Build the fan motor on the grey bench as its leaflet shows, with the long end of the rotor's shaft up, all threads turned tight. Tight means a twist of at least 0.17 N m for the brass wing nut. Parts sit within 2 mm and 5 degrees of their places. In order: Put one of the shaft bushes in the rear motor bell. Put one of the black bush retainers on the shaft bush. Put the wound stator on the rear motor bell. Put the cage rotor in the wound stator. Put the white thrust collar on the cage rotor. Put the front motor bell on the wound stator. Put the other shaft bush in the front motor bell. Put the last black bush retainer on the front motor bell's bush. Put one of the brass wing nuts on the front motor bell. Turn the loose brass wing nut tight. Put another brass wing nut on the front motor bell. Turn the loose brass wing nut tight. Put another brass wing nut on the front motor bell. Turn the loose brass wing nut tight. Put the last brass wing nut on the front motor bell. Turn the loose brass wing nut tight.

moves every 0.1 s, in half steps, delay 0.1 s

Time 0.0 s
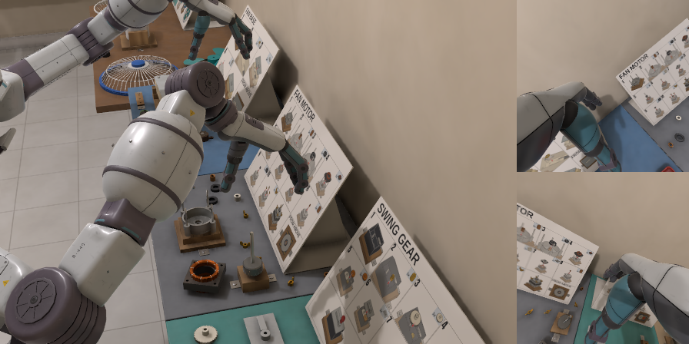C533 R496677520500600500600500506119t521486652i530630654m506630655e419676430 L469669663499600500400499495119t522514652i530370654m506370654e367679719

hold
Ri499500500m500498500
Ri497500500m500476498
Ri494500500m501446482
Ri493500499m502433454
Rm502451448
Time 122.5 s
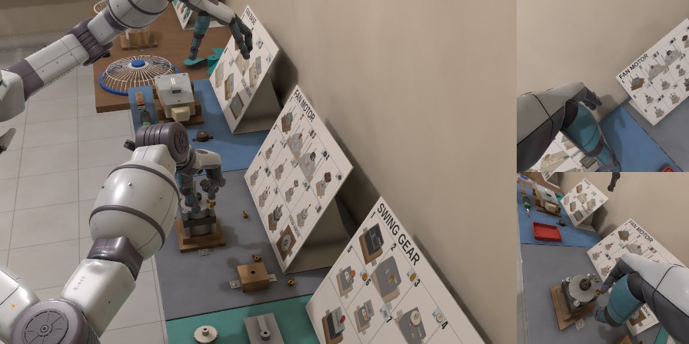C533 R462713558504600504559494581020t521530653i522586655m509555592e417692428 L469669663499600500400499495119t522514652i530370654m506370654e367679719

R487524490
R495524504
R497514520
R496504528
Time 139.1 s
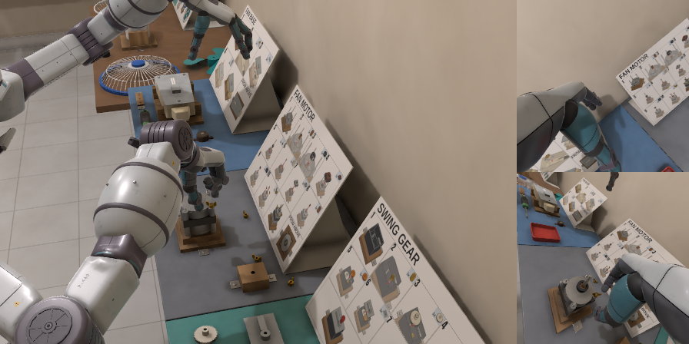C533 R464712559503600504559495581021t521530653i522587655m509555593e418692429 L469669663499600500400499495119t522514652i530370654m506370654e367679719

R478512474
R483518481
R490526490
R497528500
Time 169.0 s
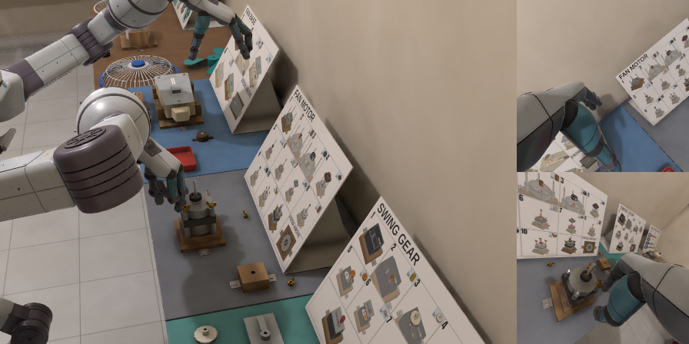C533 R441717564505600497580495441021t521530653i522587654m509554593e432637472 L469669663499600500400499495119t522514652i530370654m506370654e368680719

R523500523
R535502519
R533504507
R529502495i499503500
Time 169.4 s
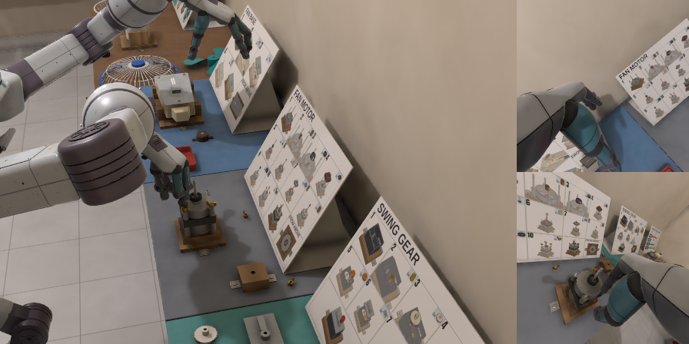C533 R446717569504600497580495441018t521530653i523581654m509554593e434638476 L469669664499600500400499495119t522514652i530370654m506370654e367679719

R518500484i499504501
R509500476i499505501
R499502473i499506501e491494474
R489502473i499506501e491494474
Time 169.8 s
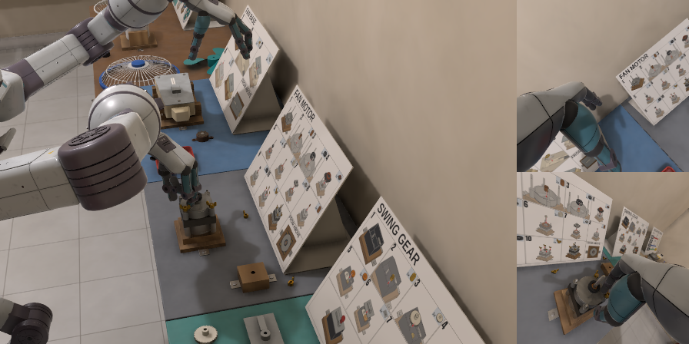C533 R449717566504600497581495441019t521530653i523583655m509554593e432638472 L469669664499600500400499495119t522514652i530370654m506370654e367679719

R479502476i498506500
R470502480
R468500491
R471500502i500498500
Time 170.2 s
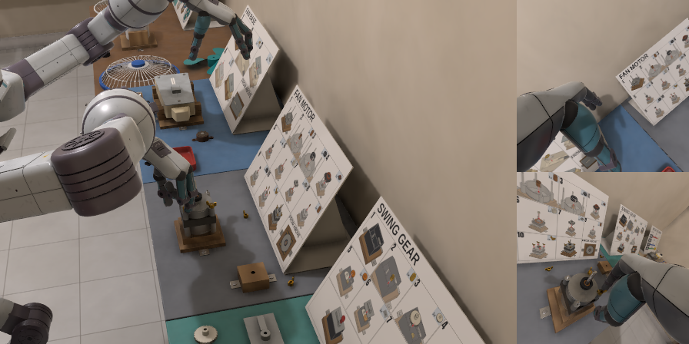C533 R445718561505600497581495441023t521530653i522591655m509554593e431638469 L469669663499600500400499495119t522514652i530370654m506370654e367679719

R478500511i500496500
R487500520i500495500
R499500526i500494499
R509500528i500493499
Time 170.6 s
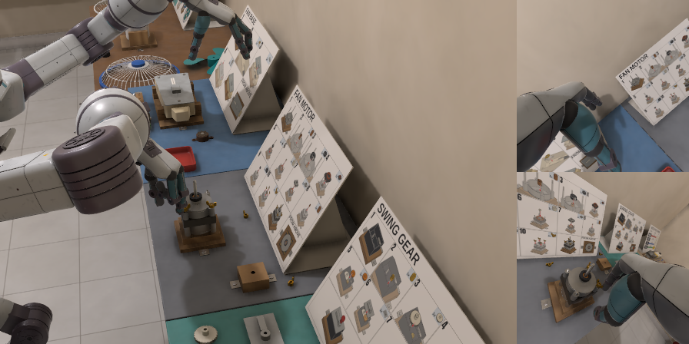C533 R441718564505600497581494441023t521530653i522591655m509554593e433637473 L469669663499600500400499495119t522514652i530370654m506370654e367679719

R518500524i500493499e504496522
R530500523i500496499
R537502515
R532504503
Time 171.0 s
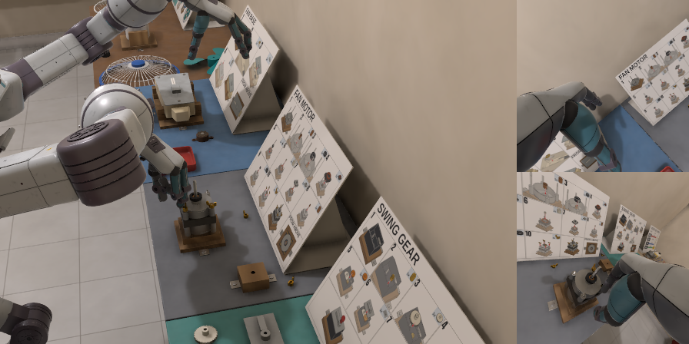C533 R444717568504600497580495440018t521530653i523582654m509554593e433637476 L469669663500600500400500495119t522514652i530370654m506370654e367679719

R524502489i499503501
R514500479i499504501
R505500474i499505501
R494500472i498506501
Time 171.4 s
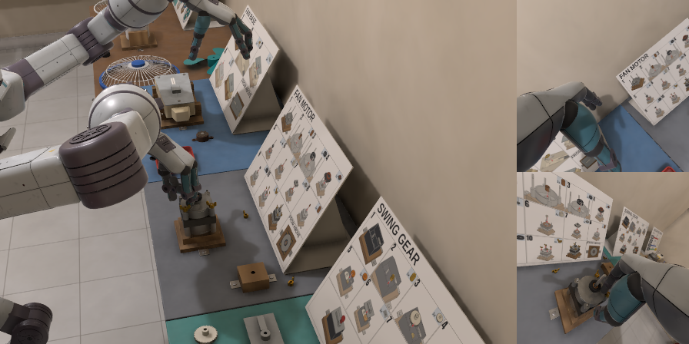C533 R449717566504600497581495441018t521530653i523582654m509554593e433638473 L469669664499600500400499495119t522514652i530370654m506370654e367679719

R483502475
R473502478i498505501
R469502486i499502500e495492494
R469500496
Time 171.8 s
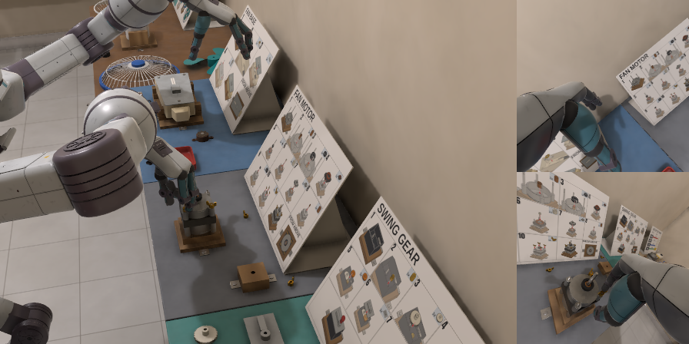C533 R446718562505600497581495441022t521530653i522590655m509554593e432638469 L469669663499600500400499495119t522514652i530370654m506370654e367679719

R477500503i500498500
Ri500496499
Ri500494499
R500500500i500494499
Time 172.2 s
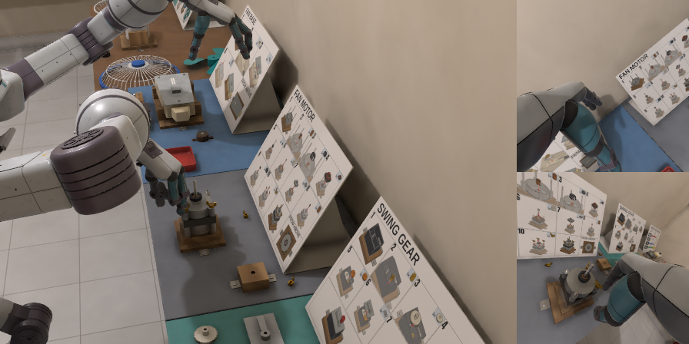C533 R442718562505600497581494441023t521530653i522591655m509554593e432637470 L469669663499600500400499495119t522514652i530370654m506370654e367679719

Ri500494499
Ri500494499
hold
R496500508
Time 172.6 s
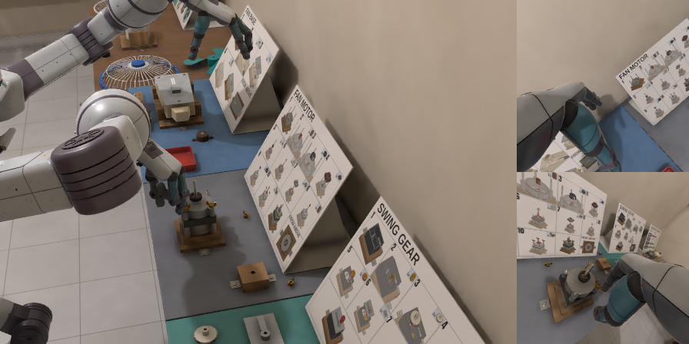C533 R442718562505600497580495441021t521530653i522587655m509554593e432637470 L469669663499600500400499495119t522514652i530370654m506370654e367679719

R493500518i500496500
R498500524
R508500527
R518500524
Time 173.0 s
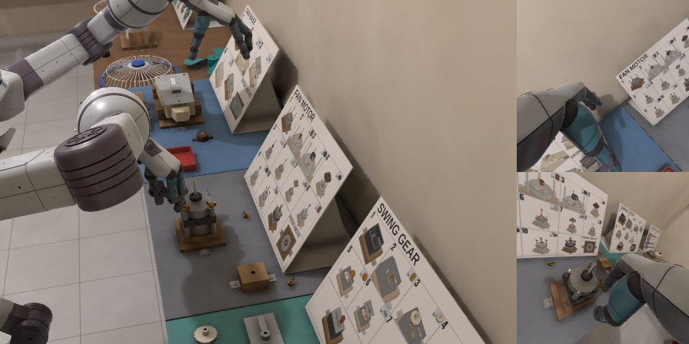C533 R441718565505600497580495441020t521530653i522585655m509554593e433637474 L469669663499600500400499495119t522514652i530370654m506370654e367679719

R526500521i500498499
R530500513
R530502503i499502500e498496497
R526502491i499505501e496500488
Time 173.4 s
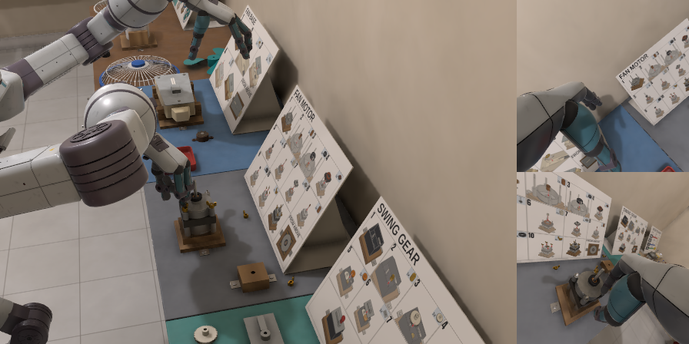C533 R446717568504600497580495441017t521530653i523580654m509554593e433638476 L469669664499600500400499495119t522514652i530370654m506370654e367679719

R517500482i498506501e494500479
R506500475i498507501
R497500472i498507501
R485502474i498507501
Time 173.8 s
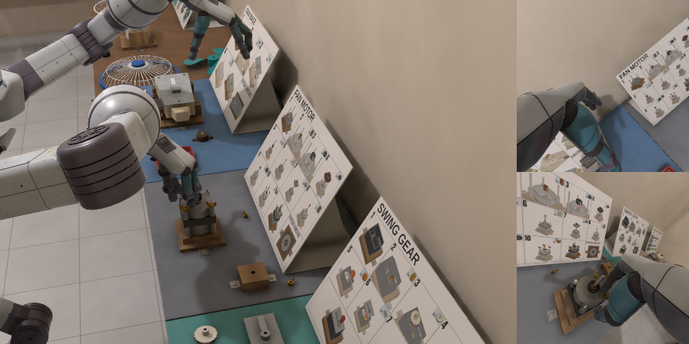C533 R449718565504600497581495441019t521530653i523583654m509554593e432638472 L469669664499600500400499495119t522514652i530370654m506370654e367679719

R476500478
R471500485i499503500
R470500493
R475500504i500497500
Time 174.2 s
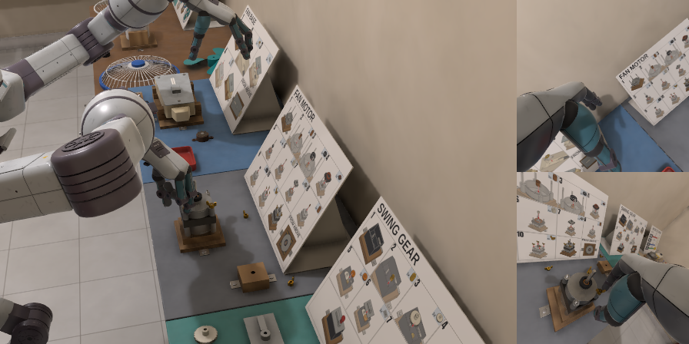C533 R444718561505600497581495441023t521530653i522592655m509554593e431638469 L469669663499600500400499495119t522514652i530370654m506370654e367679719

R480500513
R490500520i500494499
R498500524i501493499e505492526
R507500522i501492499
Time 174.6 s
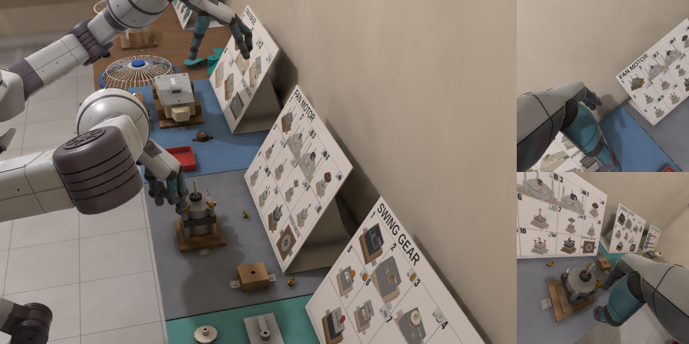C533 R441718563505600497581494441023t521530653i522591656m509554593e432638472 L469669663499600500400499495119t522514652i530370654m506370654e368679719

R513500520i501493499
R519500518
R525502516
R524502509
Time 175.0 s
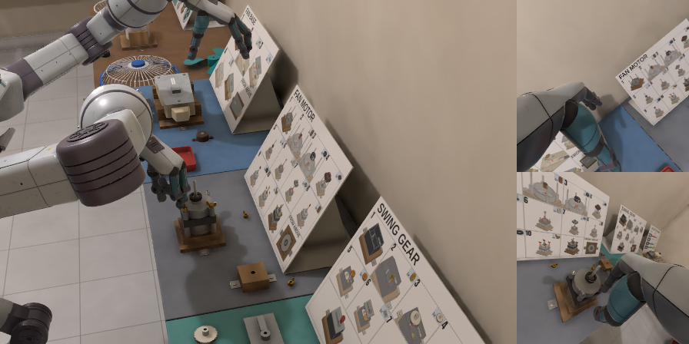C533 R443717567504600497580495440019t521530653i523584654m509554593e433637476 L469669663500600500400500495119t522514652i530370654m506370654e367679719

R522502503i499502500
R519500495i499504501
R517500489i499505501
R512502486i499506501
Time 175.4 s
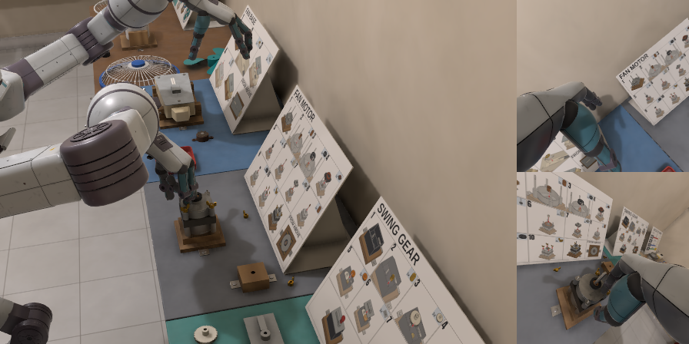C533 R447717568504600497580495441018t521530653i523582654m509554593e433638475 L469669664499600500400499495119t522514652i530370654m506370654e367679719

R508502484i499506501
R501502482i499507501
R495500481
R489500483i499505501
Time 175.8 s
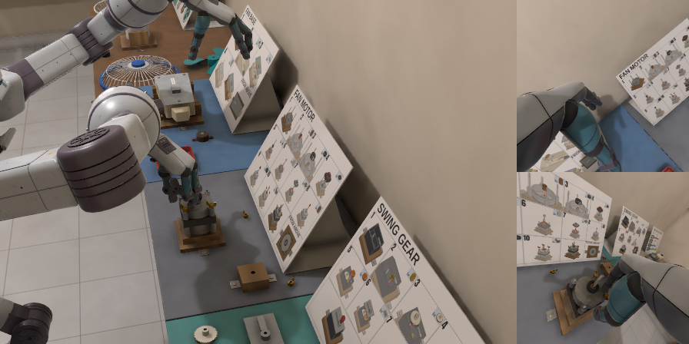C533 R449718565504600497581495441020t521530653i523585655m509554593e433638472 L469669664499600500400499495119t522514652i530370654m506370654e367679719

R486500485e493490488
R483500488e494490495
R483500491e496496495
R482498496i499499499
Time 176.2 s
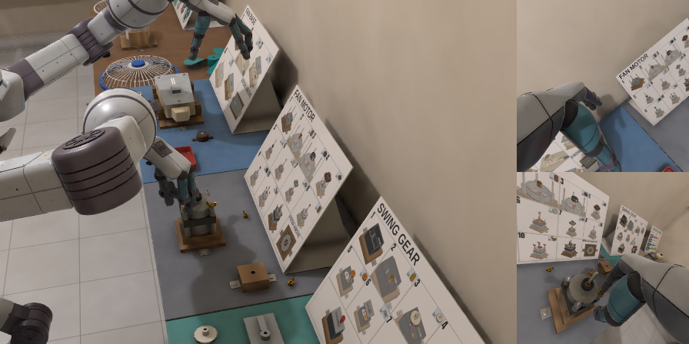C533 R446718562505600497581495441022t521530653i522591656m509554593e432637470 L469669663499600500400499495119t522514652i530370654m506370654e367679719

R484500499i499497499
R482500503i499495499
R485500507i500494499
R484498509i500492499
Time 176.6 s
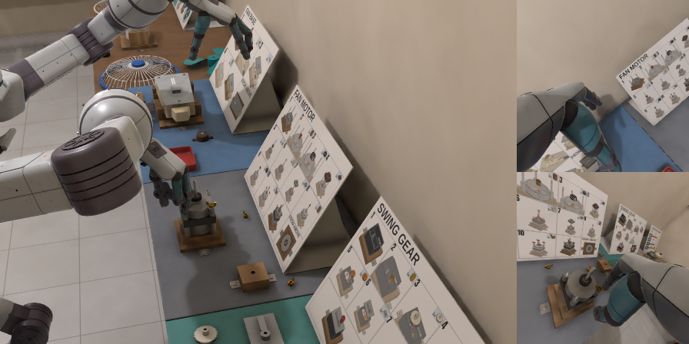C533 R444718562505600497581495441023t521530653i521592655m509554593e432637470 L469669663499600500400499495119t522514652i530370654m506370654e368679719

R488500511i500490499
R491500514i501488498
R494500515i501486498
R495500514i502484498
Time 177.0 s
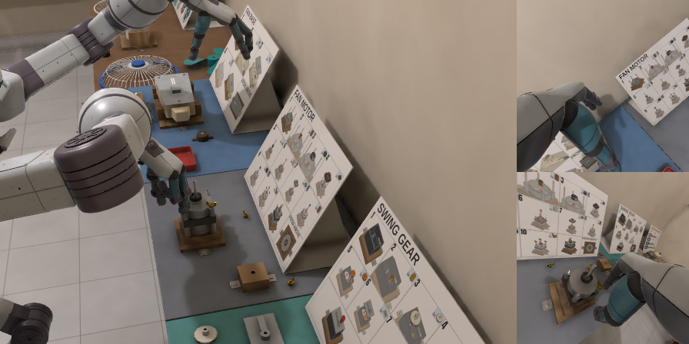C533 R442718564505600497580494441025t521530653i521595655m509554593e432637473 L469669663499600500400499495119t522514652i530370654m506370654e368679719

Ri502481497
Ri502480497
Ri503478496
Ri503477496
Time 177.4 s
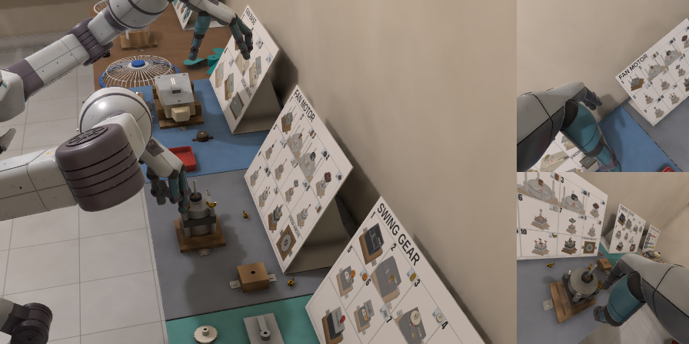C533 R442718564505600497580494440025t521530653i521595655m509554593e433637473 L469669663499600500400499495119t522514652i530370654m506370654e368679719

Ri503476496
Ri503475495
Ri503474495
Ri504474495
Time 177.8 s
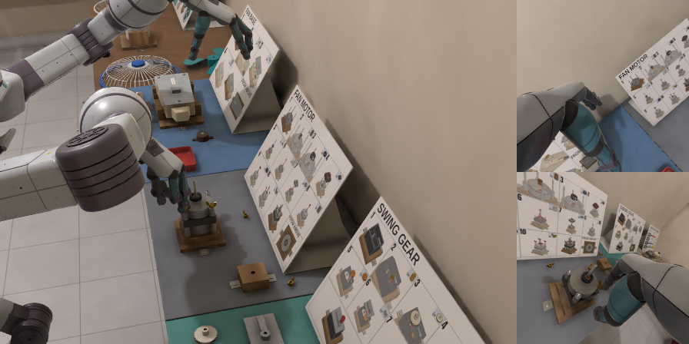C533 R442718564505600497580494440023t521530653i521592655m509554593e433637473 L469669663499600500400499495119t522514652i530370654m506370654e368679719

Ri504473494
hold
R496498511i504473493
R494498499i504472493
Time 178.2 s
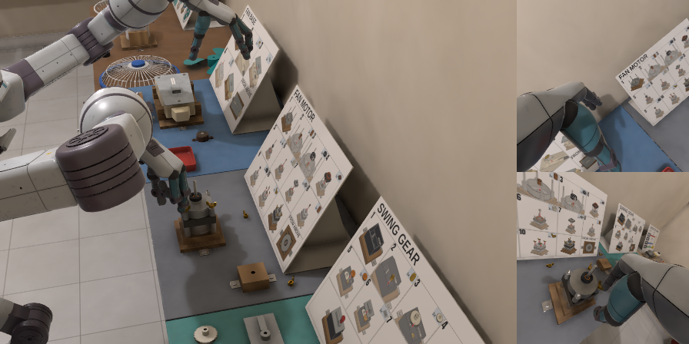C533 R442718564505600497580494440022t521530653i522590655m509554593e433637473 L469669663499600500400499495119t522514652i530370654m506370654e368679719

R494494489
R493474490i504474493e487482480
R499452496t500502500i501493498e482470486
R520444490498498501500t500505500i497516505
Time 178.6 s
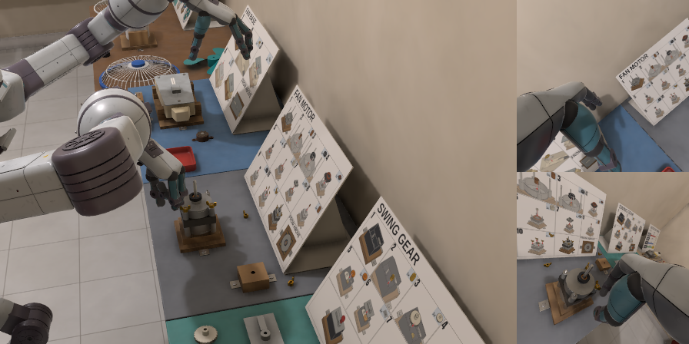C533 R442715562505600497580495441009t521530653i526564649m509554593e430634470 L469669664499600500400499495119t522514652i530370654m506370654e367679719

R542458476497498502500t500506500i497520506
R568486458495498504500t500502500i498508503
R586512447494498505500t501506498i501495499m500500499e489518453
R594526441494498505500t500502500i500498500m499500500e491526452
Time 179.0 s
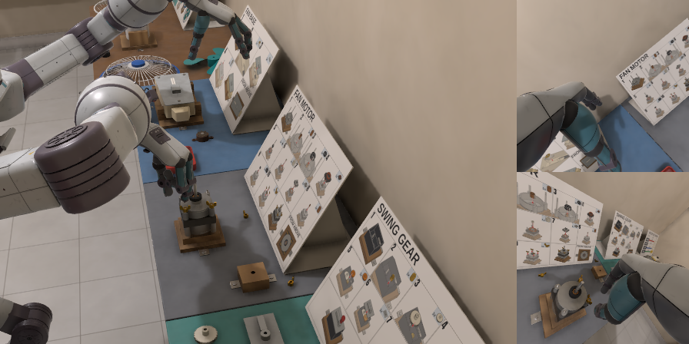C533 R451708556502600494581495442014t521534654i523582655m509554593e427635461 L469669664500600500400500495119t522514652i530370654m506370654e367679719

R596526442492496503500t500503500i500499500e490522457
R595528443492496503500t500505499i500497499m500500499e493524465
R596528442492496503500t500510498i501492498m500500496e494522469
R596526442494498502500t500499500i500501500m500500501e496522475
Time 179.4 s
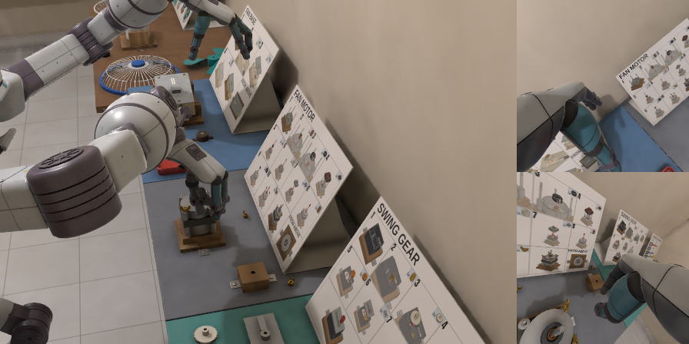C533 R468713545499599490582495444008t522538653i523579654m508554592e426638455 L469669663499600500400499495119t522514652i530370654m506370654e367680719

R596528442494498502500m500500502e497522477
R595526443494496502500e499522483
R595526443494496502500e500520487
R595528443493498500500e505520496
